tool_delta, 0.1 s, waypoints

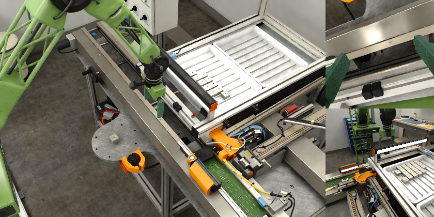R -37 1140 1039, -2 100 -1, -46 0 89, 104. Base. Camera 1380, 0 74 67, 100 0 0

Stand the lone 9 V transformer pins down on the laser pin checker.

R552528541500506497486 B500500500
